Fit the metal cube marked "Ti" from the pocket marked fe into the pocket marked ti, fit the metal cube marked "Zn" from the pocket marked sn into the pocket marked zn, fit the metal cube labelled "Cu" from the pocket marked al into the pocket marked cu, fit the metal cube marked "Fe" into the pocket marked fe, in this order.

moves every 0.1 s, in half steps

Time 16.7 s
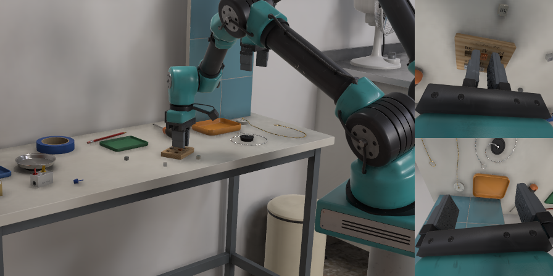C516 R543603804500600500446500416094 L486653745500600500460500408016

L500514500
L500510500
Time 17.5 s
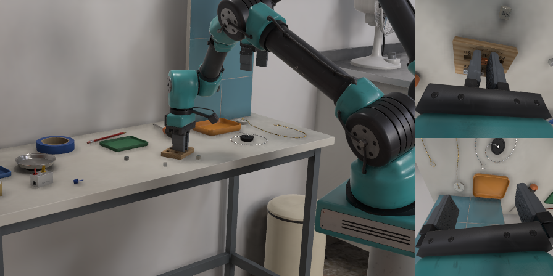C516 R543603804500600500446500416094 L485655745500600500461500408010

hold
hold
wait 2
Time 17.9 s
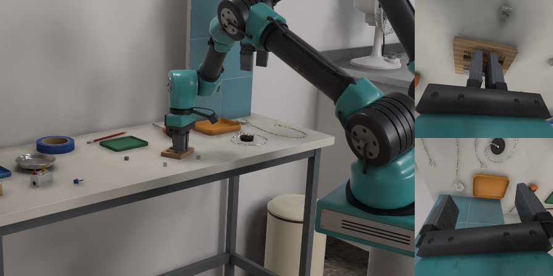C516 R543603804500600500446500416094 L485655745500600500461500408009

L500496500
L500492500
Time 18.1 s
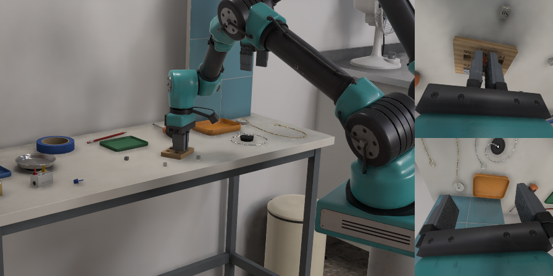C516 R543603804500600500446500416094 L485655745500600500461500408009

L500486500
L498484499
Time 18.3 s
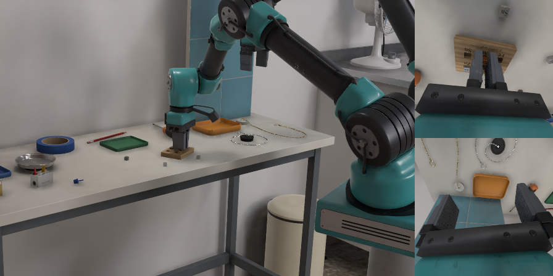C516 R543603804500600500446500416094 L486653745500600500461500408009

L489482496
L479484493
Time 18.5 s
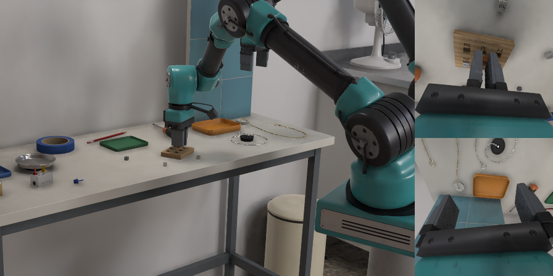C516 R543603804500600500446500416094 L484651744500600500460500408009

L470490490
L464496488500502500500
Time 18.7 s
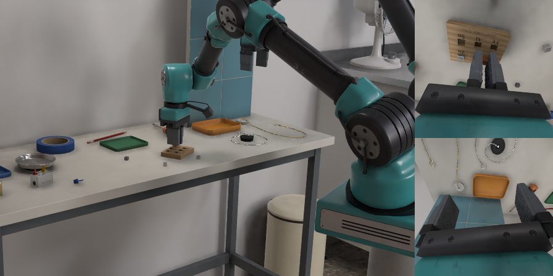C516 R543603804500600500446500416094 L480650743500600500460500408009

L470504490
L479510493
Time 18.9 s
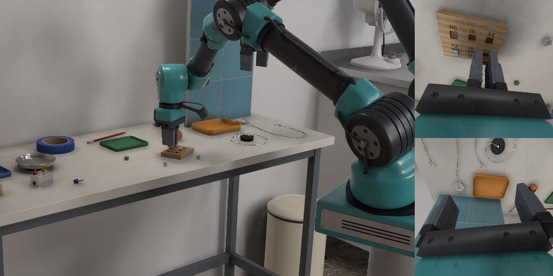C516 R543603804500600500446500416094 L477651742500600500460500409009

L489512496
L496510499
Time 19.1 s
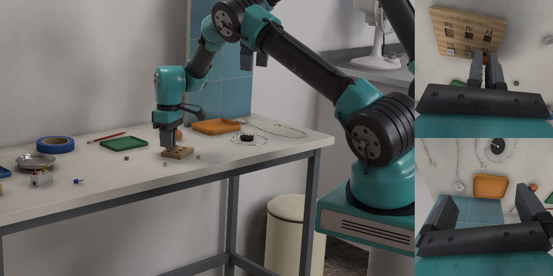C516 R543603804500600500446500416094 L476652742500600500460500408009

L502506501
hold
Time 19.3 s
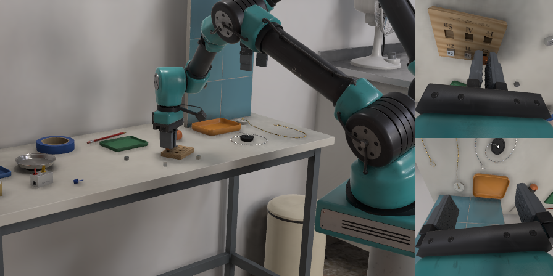C516 R543603804500600500446500416094 L476653742500600500460500408009

hold
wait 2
L500504500
